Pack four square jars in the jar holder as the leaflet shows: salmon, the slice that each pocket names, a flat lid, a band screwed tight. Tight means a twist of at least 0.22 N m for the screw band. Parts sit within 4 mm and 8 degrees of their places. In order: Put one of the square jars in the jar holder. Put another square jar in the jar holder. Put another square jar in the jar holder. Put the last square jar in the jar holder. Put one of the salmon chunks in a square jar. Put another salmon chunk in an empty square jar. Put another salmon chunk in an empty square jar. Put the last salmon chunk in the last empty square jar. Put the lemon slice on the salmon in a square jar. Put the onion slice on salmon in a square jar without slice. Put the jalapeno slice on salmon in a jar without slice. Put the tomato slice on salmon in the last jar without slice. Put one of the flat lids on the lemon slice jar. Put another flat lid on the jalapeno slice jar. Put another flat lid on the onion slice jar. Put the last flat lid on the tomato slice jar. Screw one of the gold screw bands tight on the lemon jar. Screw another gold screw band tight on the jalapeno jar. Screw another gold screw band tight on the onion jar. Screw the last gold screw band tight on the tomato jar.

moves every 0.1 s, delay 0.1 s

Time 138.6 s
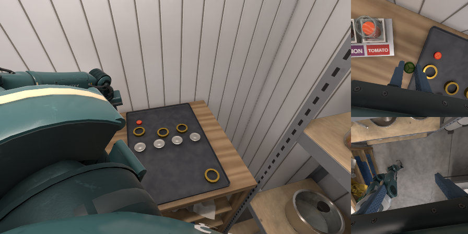C543 R583554159500600500533500406110e531525113 L431628395491597524594500535024e402546318 E550542

L449501484500495500500
L450500484500495500500
L450500484500495500500e491501477
L450500485500495501500e493504479
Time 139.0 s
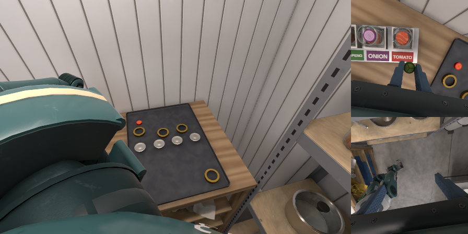C543 R583554159500600500533500406110e531525113 L405628387489596524590500543024e396547306 E550542

L449500485500495501500e495504484
L450500484500495500500e496503486
L449502483500494500500e497505488
L449502484500495500500e498507493
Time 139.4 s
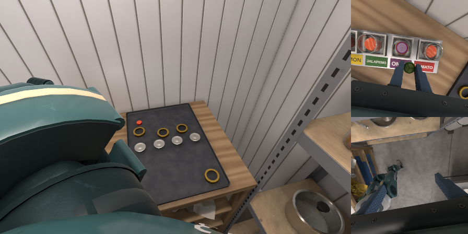C543 R583554159500600500533500406110e531525113 L382628381487596523587500550024e393549297 E550542

L451504485500495500500e500508496
L455507486500495500500e501510502
L468509490e502510504
L481509495500498501500e502509505
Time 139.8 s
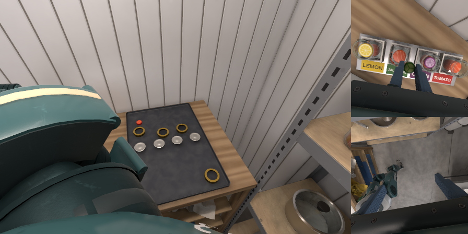C543 R583553159500600500533500406110e531525113 L360630374486597521582500557024e393552296 E550542

L492505498
hold
hold
hold
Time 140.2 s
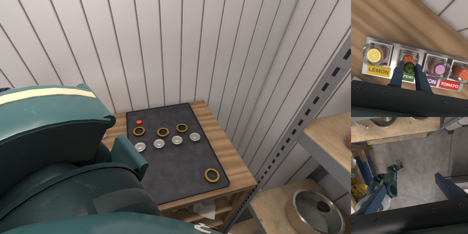C543 R583553159500600500533500406110e531525113 L355632373485596521581500558024e394555297 E550542

hold
hold
L500500500
L499501500
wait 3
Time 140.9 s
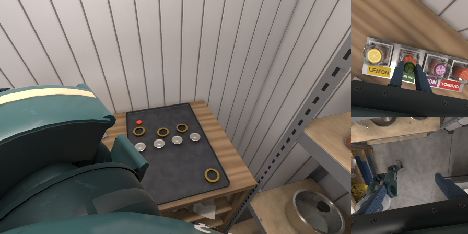C543 R583553159500600500533500406110e531525113 L355632373484596521581500558024e394555297 E550542

L500505500
L499511500
L499511500
L500509500
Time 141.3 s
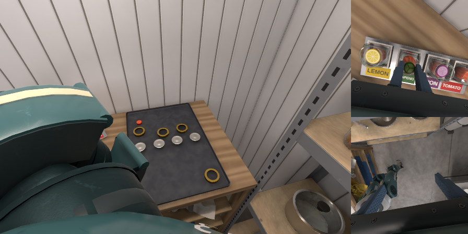C543 R583553159500600500533500406110e531525113 L354635373484596521581500558024e394556297 E550542

L500505500
L500501500500500500521
hold
hold
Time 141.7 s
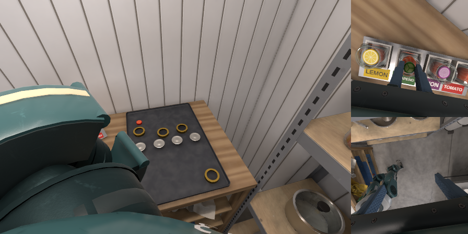C543 R583553159500600500533500406110e531525113 L354637373484596521581500558029e395557298 E550542

hold
hold
hold
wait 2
L501492500
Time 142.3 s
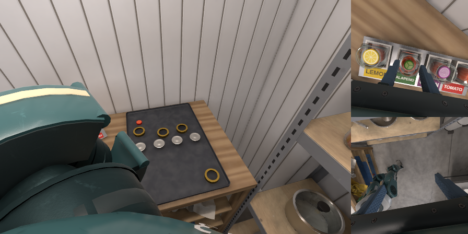C543 R583553159500600500533500406110e531525113 L354637373484596521581500558045e395557298 E550542

L504484502
L516480507500501500500
L531481514500502500504
L542489518500502500500e499490504
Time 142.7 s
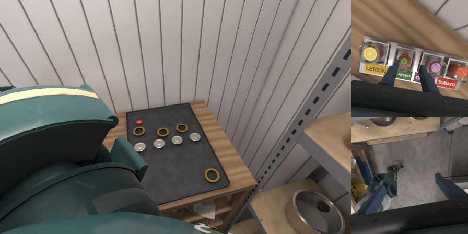C543 R583553159500600500533500406110e531525113 L360630375485596521582500557046e394553297 E550542

L546497520500502500497e502496507
L548500522500503499500e504496512
L549500522500503499500e505496518
L548500521500502500500e506497520
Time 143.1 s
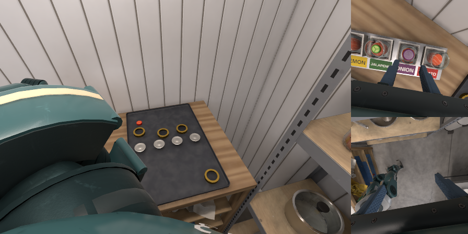C543 R583554159500600500533500406110e531525113 L381629384486597522584500554046e394550300 E550542

L548500520500502500500e507499520
L548500520500503500500
L548500521500503500500
L549500521500503500500
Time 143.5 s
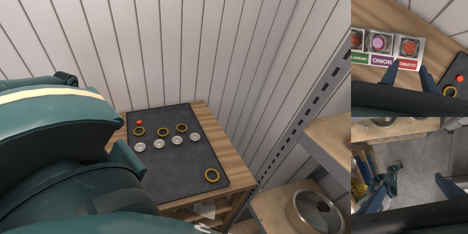C543 R583553159500600500533500406110e531525113 L402628393486596522586500551046e397548309 E550542

L548500521e516500528
L548500521500502500500e519500530
L548501521500503500500e522497531
L548504521500503499500
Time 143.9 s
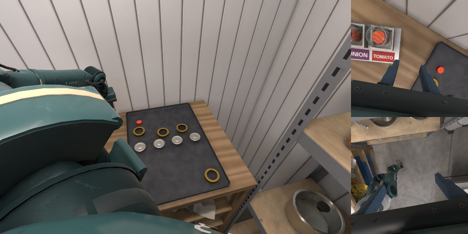C543 R583553159500600500533500406110e531525113 L424629401487597523588501548046e405547322 E550542

L547507521500502499500
L544514520501502500500
L541523518501503500500
L533533514500502500500
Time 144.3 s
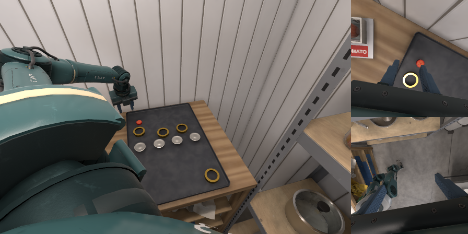C543 R583553159500600500533500406110e531525113 L445634410488596524589500545046e418545337 E550542

L523538509500501500500e538510522
L512532505e525513512
L504521502e513511505
L501509501e505506502
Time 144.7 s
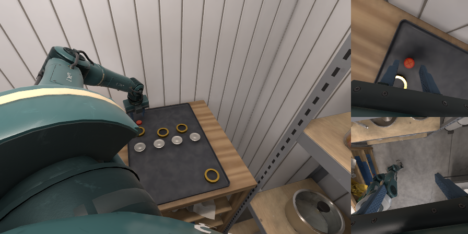C543 R583554159500600500533500406110e531525113 L454649413489597523590500543046e434548347 E550542

L500502500
hold
hold
L499505500
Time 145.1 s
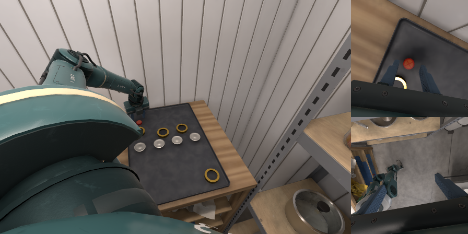C543 R583554159500600500533500406110e531525113 L454650413489597523590500543046e436550347 E550542

L499510501
L500514501
L500516501500500500496
L500514500
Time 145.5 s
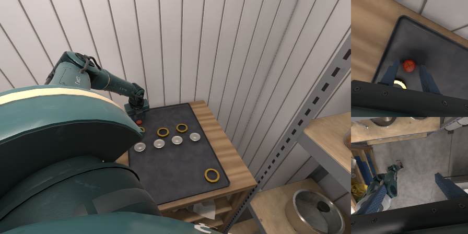C543 R583554159500600500533500406110e531525113 L454655414489597523590500543046e438552348 E550542

L500510500
hold
L500501500
hold
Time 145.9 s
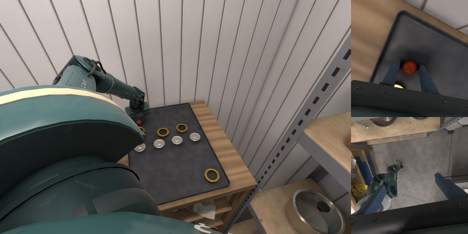C543 R583554159500600500533500406110e531525113 L454659414489597523590500543042e441554349 E550542

L500500500500500500485
hold
hold
hold
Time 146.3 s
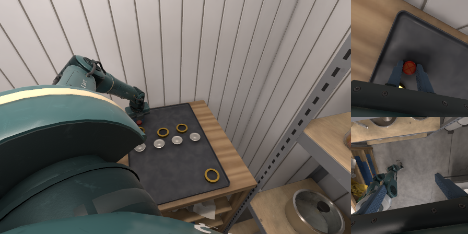C543 R583554159500600500533500406110e531525113 L454659414489597523590500543029e441554349 E550542

L500496500
L500488500
L500482500
L500480500
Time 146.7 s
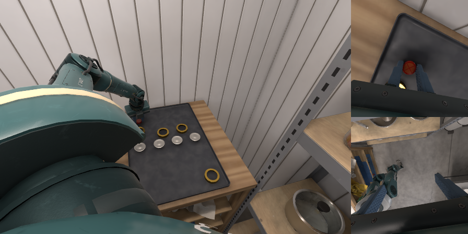C543 R583554159500600500533500406110e531525113 L454655414489597523590500543029e439553348 E550542

L500485500
L500493500
hold
hold
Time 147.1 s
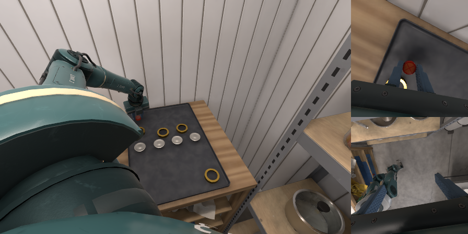C543 R583554159500600500533500406110e531525113 L454650414489597523590500543029e436550347 E550542

L500492500
L498483499
L491471497
L482463495
